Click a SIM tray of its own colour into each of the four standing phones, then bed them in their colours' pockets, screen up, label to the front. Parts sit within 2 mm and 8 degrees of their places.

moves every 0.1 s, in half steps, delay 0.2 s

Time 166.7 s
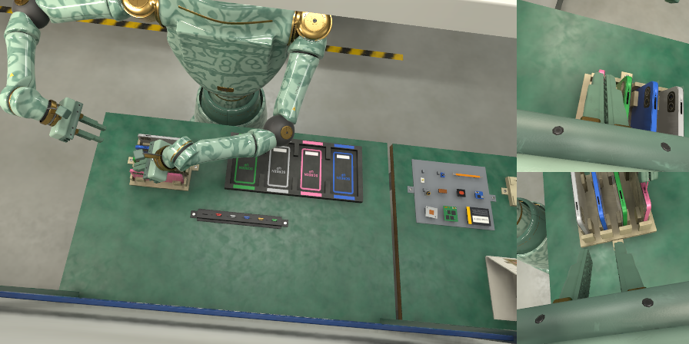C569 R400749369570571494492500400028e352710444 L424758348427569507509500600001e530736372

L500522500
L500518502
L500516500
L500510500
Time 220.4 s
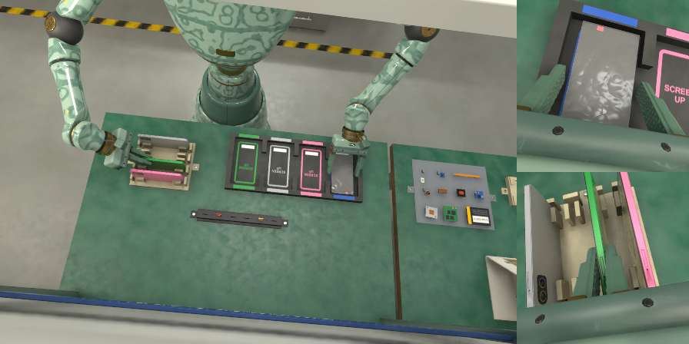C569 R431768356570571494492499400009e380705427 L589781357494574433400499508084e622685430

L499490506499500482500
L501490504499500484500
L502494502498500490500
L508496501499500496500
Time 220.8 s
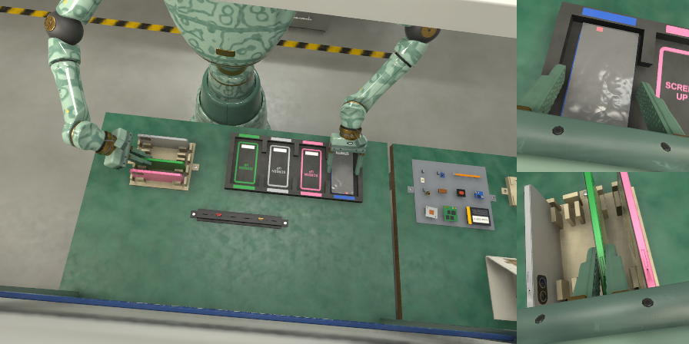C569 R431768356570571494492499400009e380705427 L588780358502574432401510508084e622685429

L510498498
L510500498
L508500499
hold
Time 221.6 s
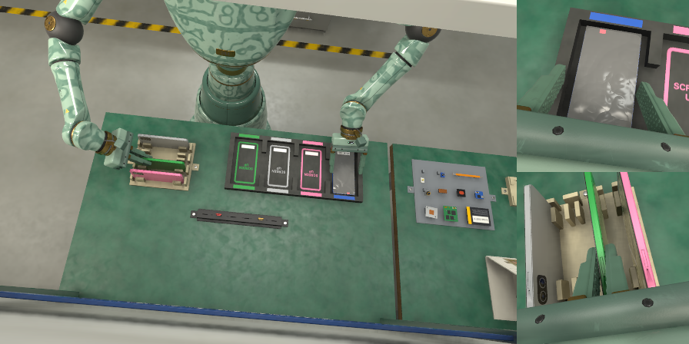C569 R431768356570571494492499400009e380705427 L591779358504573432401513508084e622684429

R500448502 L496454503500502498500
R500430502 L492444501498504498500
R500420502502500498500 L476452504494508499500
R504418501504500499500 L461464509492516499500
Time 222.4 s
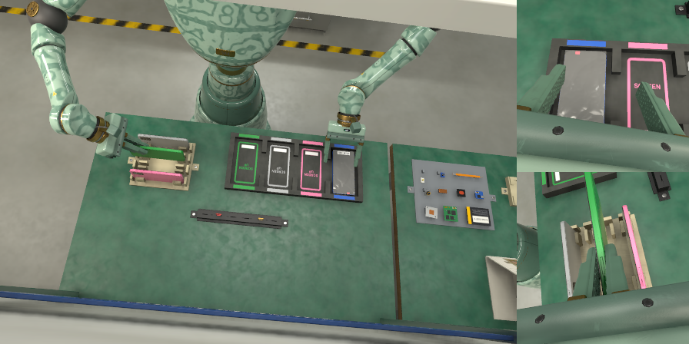C569 R435744357569573498491506401009e374695426 L578763360493567426405517524084e625677433

R563506511534502510500 L420468520483534497500
R565508513534502510500 L420470520485534497500
R565508513532502511500 L422472520485532497500
R565506513534502510500 L420474520483532497514
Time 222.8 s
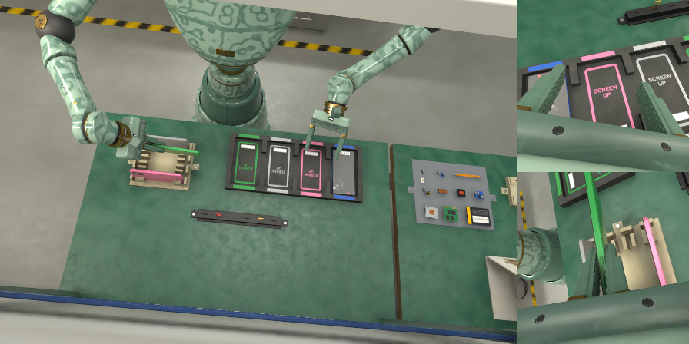C569 R449746359563576516488530405009e383695415 L560756365475558422414524545084e625678433

R565506511534502510500 L420476520483534497500
R565506511534502510500 L420478520483534497500
R563504511532504511500 L423482522483532497500
R563504511532504509500 L423484522485532497500
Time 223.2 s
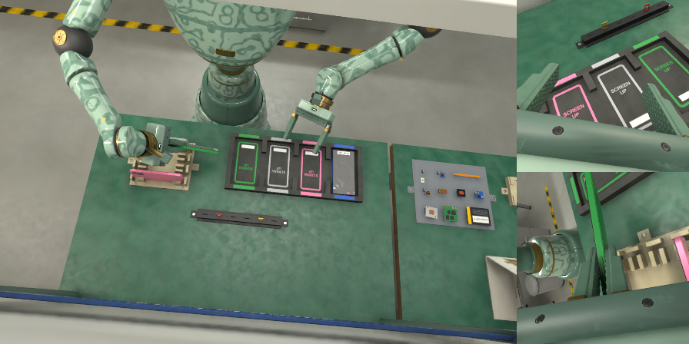C569 R463748362557574536483553417009e397695404 L542750369457549424428533561098e623683431

R559504512530502509500 L421484522485534497500e484522476
R550504509526502508500 L421486522483534497500e481522473
R536502506519502505500 L421490524483534497500
R521498502511500502500 L423492526485532497500
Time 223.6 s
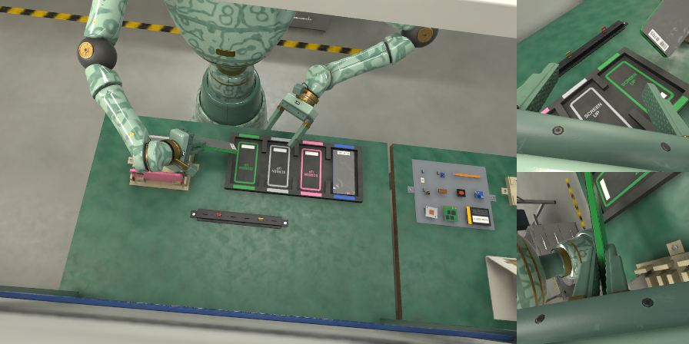C569 R475749364553569550478568430009e409695399 L527747373442542430444542572098e621687428

R509498503504500501500 L421492526485532497500
L423494524485532497500
L432494520485530497500
L442494518487526498500
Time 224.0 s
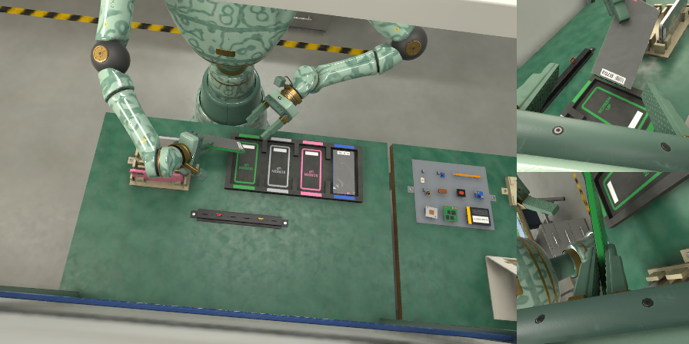C569 R479749364552566554476572435009e418694396 L508745379425535443467554577098e613695420

L460496515491518497500
L475496510496510499500
L489498506498506500500
hold
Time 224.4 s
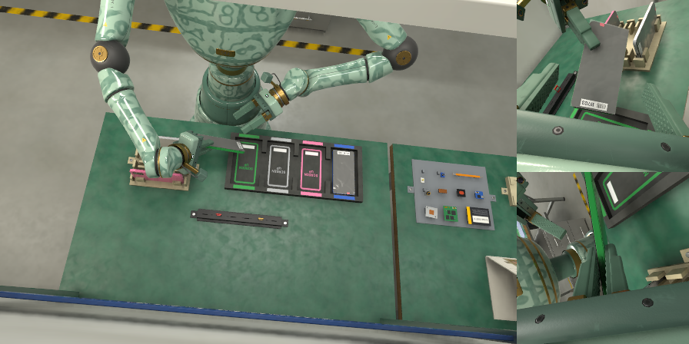C569 R479749364552566554476572435009e418694396 L498745382418533452479560577098e609697415

hold
L493502493
L481508487
L470516479
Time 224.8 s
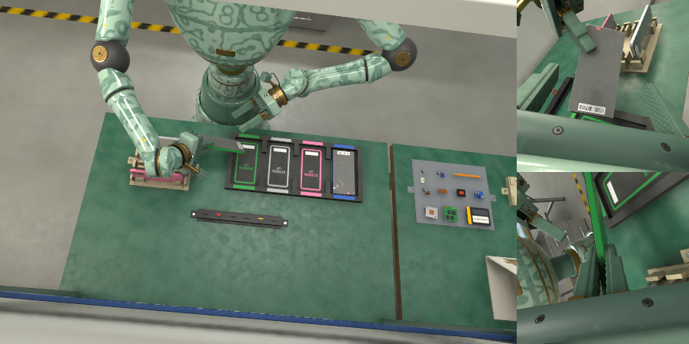C569 R479749365552566554476572435009e418694396 L497745382418532453480560577098e608698415

L463520472
L460520470
L463518472
L470516477
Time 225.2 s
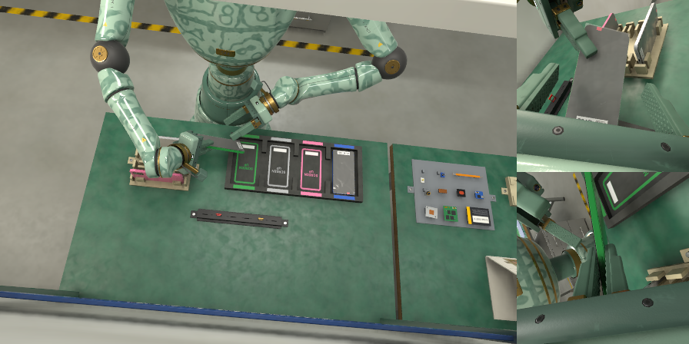C569 R479749364552566554476572435009e418694396 L490748377418532453480560577098e603701411

L475516482
L479512487
L484508491
L493504495
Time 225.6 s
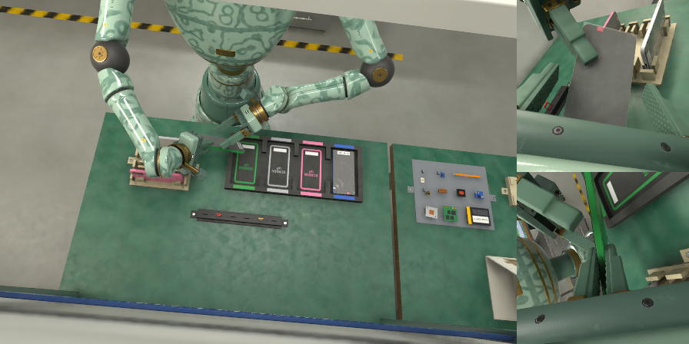C569 R479749364552566554476572435009e418694396 L483753372418532453480560577098e595706406

hold
hold
L500500500500500500460
L500500500500500500460
L500498502500500500460
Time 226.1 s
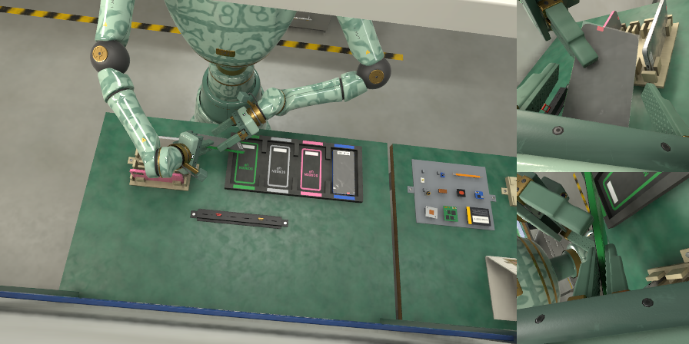C569 R479749364552566554476572435009e418694396 L482753371418532453480560577098e593706406

L500498502500498500460
L500498500500500500490
L500498500500500500490
L500498500500500500490
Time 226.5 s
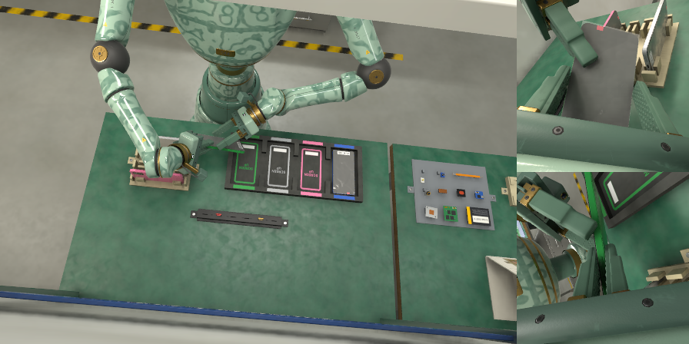C569 R479749365552566555476572435009e418694396 L482753371418533453479560577074e593706405

hold
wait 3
R500500502500500500524
hold
hold
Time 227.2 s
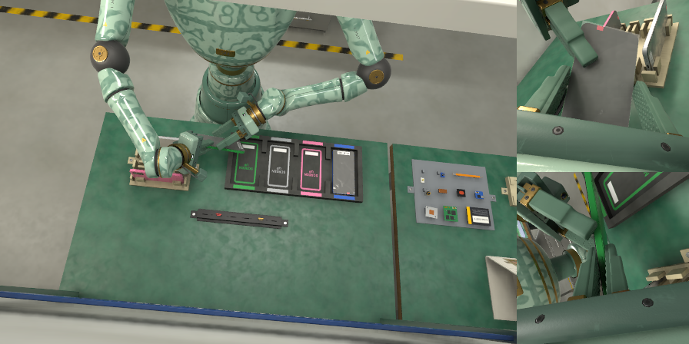C569 R479749364552566554476573435009e418694396 L482753371418533453480560578074e593706405

hold
R499494496
R496486487
R490476477 L500500502500498500500
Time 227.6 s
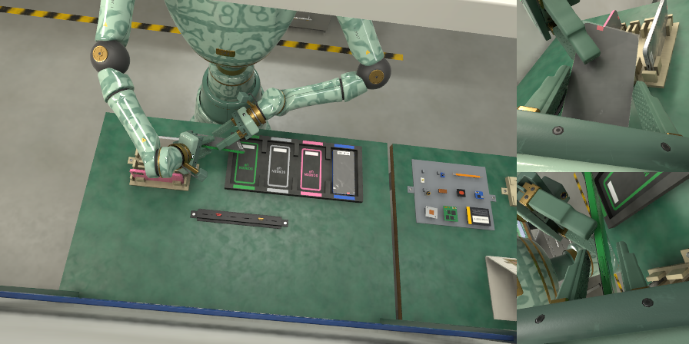C569 R479749364552566554476573436033e418694396 L482753371418533453480560578074e593706405

R484464468 L504500499502494502500
R479470473494500499500 L508502499507488503500
R474484490487500498500 L513502496511480504500
R469498508483498495500e438516519 L515504495515474505500
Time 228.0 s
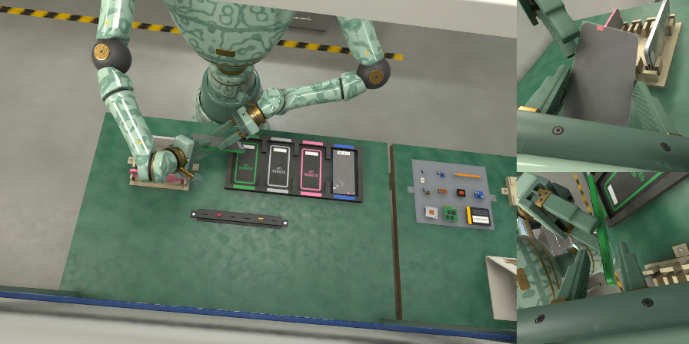C569 R476743358552566553476571434033e419688394 L483754370420533450475558578074e593707406

R466506516481498493500 L517504495517472505500
R466510516481498493500 L519504493517470505500
R467508518478498492500 L519506493517470505500
R465508518478500492500 L519508495517470507500
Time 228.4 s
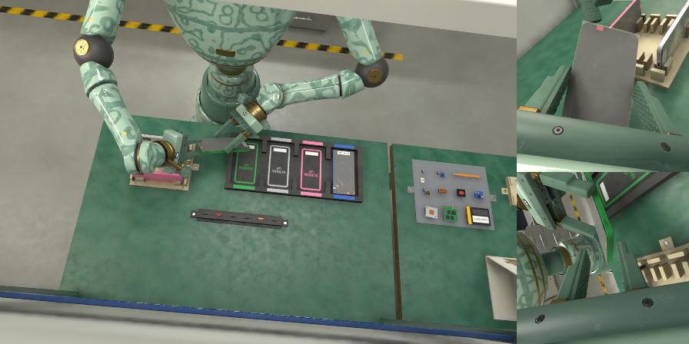C569 R469744360555571544480562424033e405692399 L487755369431538439457546577074e593710410

R465508518479500494500 L519508495516470507500
R467508518479498494496 L519508495515470505500
R467508518479498494500 L519510495517470505500
R467508518479498494500 L520512497517470507500
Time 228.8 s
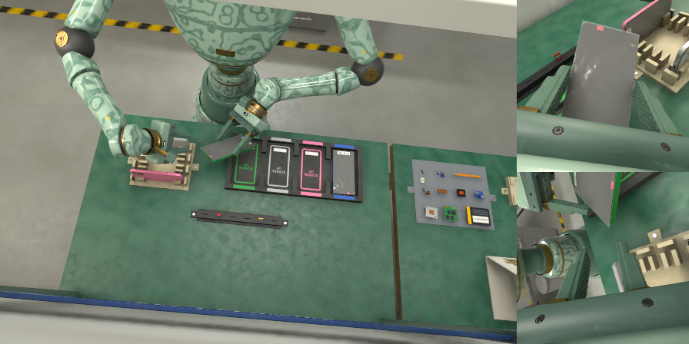C569 R461746364558575531483549414029e392695408 L491757367444544429438534570074e592715414

R467508518481498493500 L520512497517472505500
R467506518480498491500 L522512496517472505500
R467506518478498492500 L520514497515470505500
R466508516479498494500 L520516497515470505500
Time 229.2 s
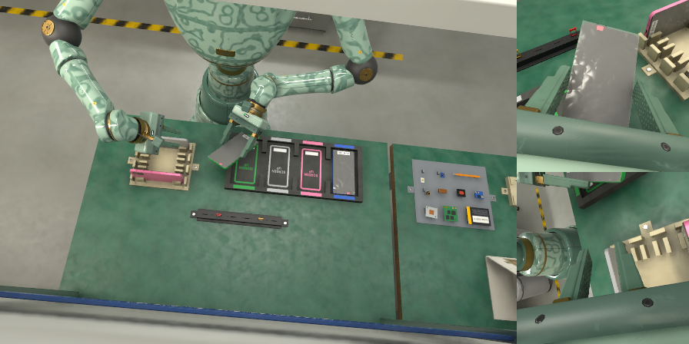C569 R454747367561576521486536408029e384697416 L495760366457551426424523560074e590718417

R464508516479498494500 L520518497517470507500
R467506518479498494500 L522518496517470507500
R467506518478498492500 L520518498517470505500
R467508518478498492500 L520520498517470505500e477516510
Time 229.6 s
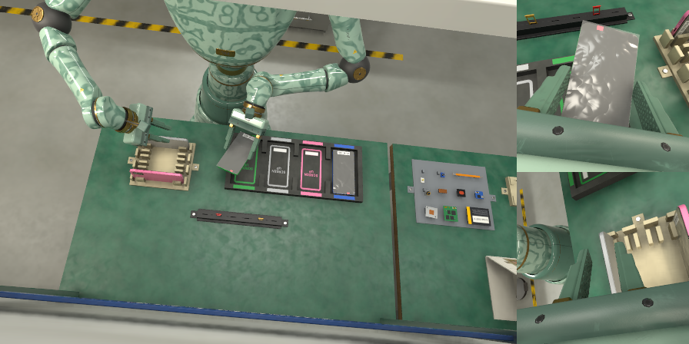C569 R446749371565575507490519402029e373698429 L500764365474560425409511541074e585723422

R467506518481500493500 L520522498517470505500
R472504513483500495500 L520522498517472505500
R479504510487498496500 L518520501515474505500
R487502506491500497500 L514516500511478504500
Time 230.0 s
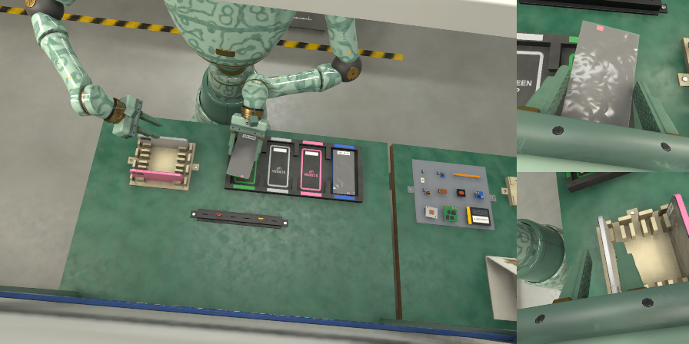C569 R439751375569573497491505401029e368697438 L504769364486569429403504522074e582726424

L508510501509484503500
R500500502500500500500 L504504499504492501500
hold
hold
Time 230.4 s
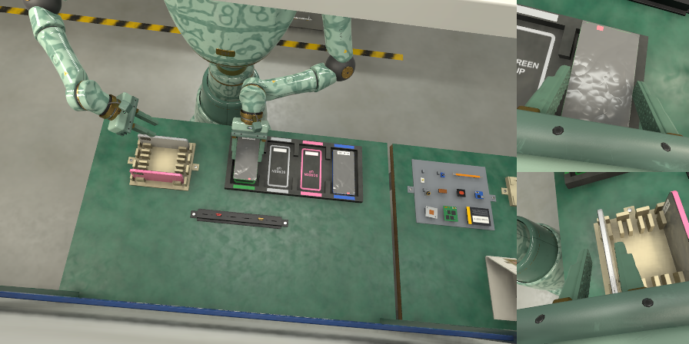C569 R437751376570571494491500400029e366696442 L507772364495574433400500508074e577729427

L502498502
hold
R496504501 L500502500
R492516499 L502506500
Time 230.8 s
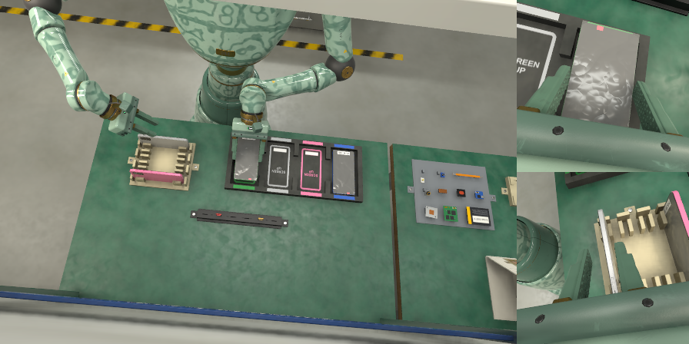C569 R437751376570571494491500400029e366696442 L507772364495574433400500508074e578729427

R488530500 L504512499498502500500
R486542500498498498500 L506522497498502502500
R486548500 L506526497
R492548501 L504524499
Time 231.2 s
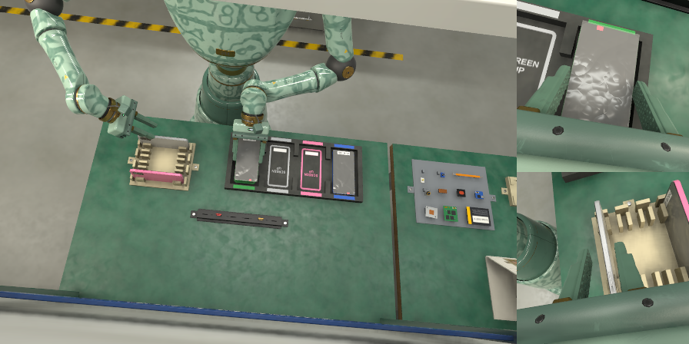C569 R435756376570571494492500400029e367697442 L508775364494574433400500509074e578729427

R496540503 L502518502
R500530500 L500512502
R500520500 L498506502
hold
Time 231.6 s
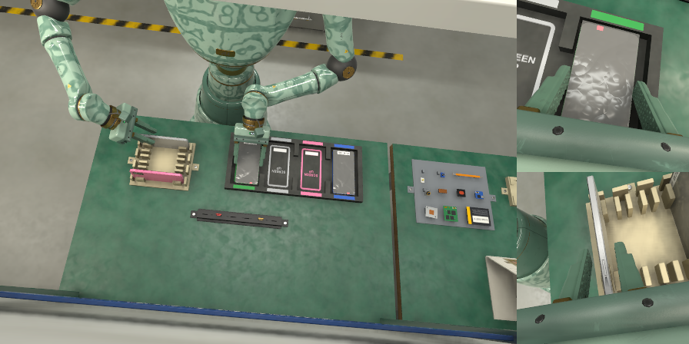C569 R433767376570571494492499400029e370702442 L508780363493574433400499509074e579728427

L500500500
R500498502500500500472 L500498500498500500510
hold
hold
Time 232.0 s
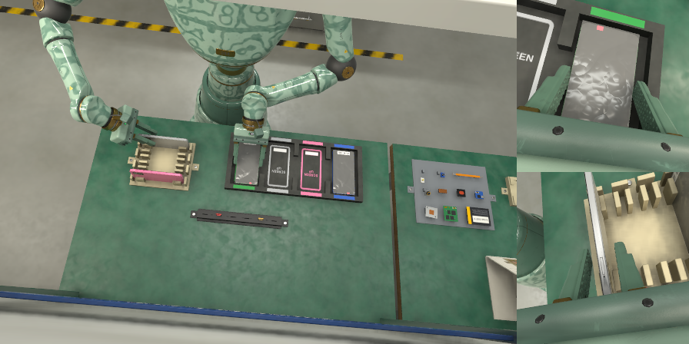C569 R433768376570571494492499400029e370703442 L508781363493573432400499509082e578728427

R500500500
hold
hold
L500498502501500504500
L501496504501500508500
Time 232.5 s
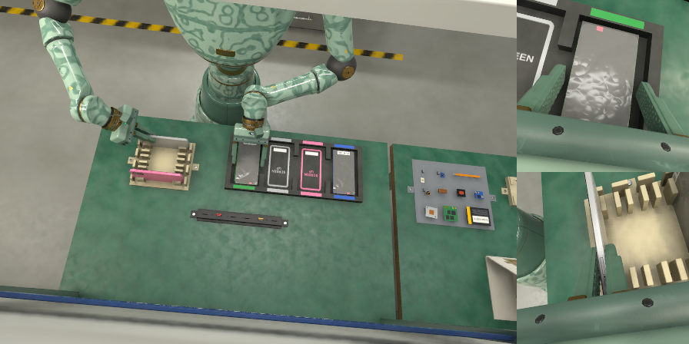C569 R433768376570571494492500400009e370703442 L508780363493573432400499509084e579728427

L503492504502500512500
L503490504501500516500
L499492504500500514500
L496494503499500508500
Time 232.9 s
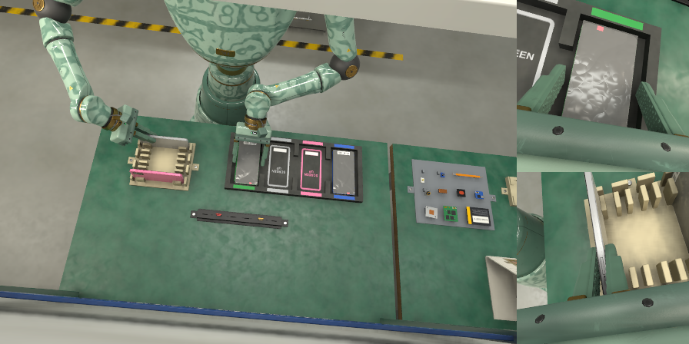C569 R433768376570571494492499400009e370703442 L508779364487573433401490508084e582727427

L492498501
L490500500
L492500499
L492498499
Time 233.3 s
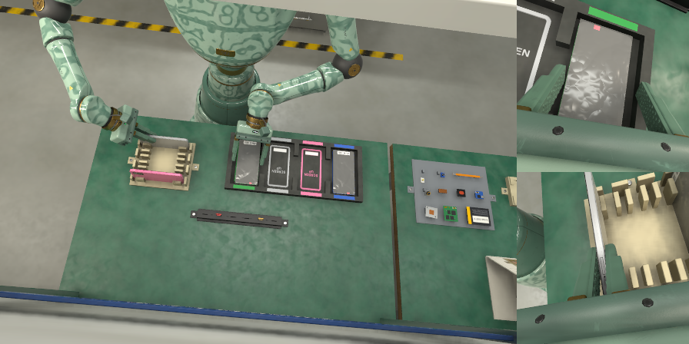C569 R433768376570571494492499400009e370703442 L507779364484572433401486508084e582727428

hold
hold
L500500502
hold
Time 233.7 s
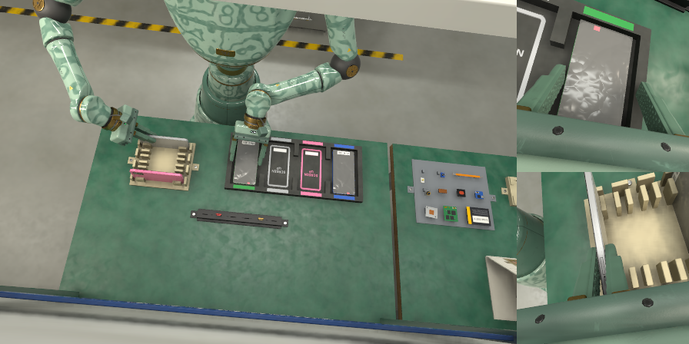C569 R433768376570571494492499400009e370703442 L506779364484572433401486508084e581728427

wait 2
R502486500 L502486500
R502470500 L504470499
R500448500 L502454500500502500500
R500430500 L500444502498504500500
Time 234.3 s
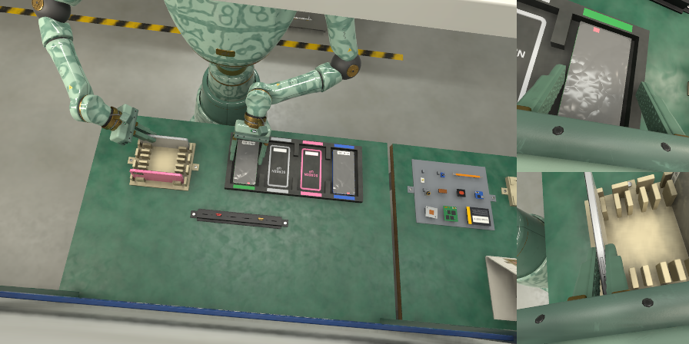C569 R433766376570571494492500400009e370702442 L506777364484573433401486509084e582727428

R502418500500500500500 L497450505493510497500
R506418499502500502500 L495462507487518494500
R515440495509500503500 L495468509483524493500
R529466493517502503500 L494466511480528491500
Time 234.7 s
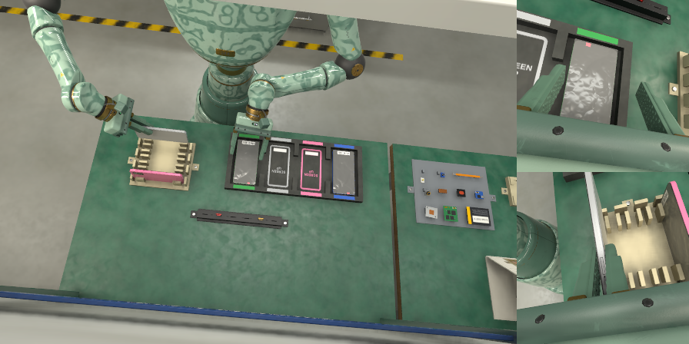C569 R433751376569572494492499400009e366696443 L506766365481570432402488515084e584726427

R545488490525502506500 L492468512480530491500
R557502488530502509500 L492468512480530491500
R562508485532502509500 L494468511480528491500
R564508485534502510500 L492470512478528492500
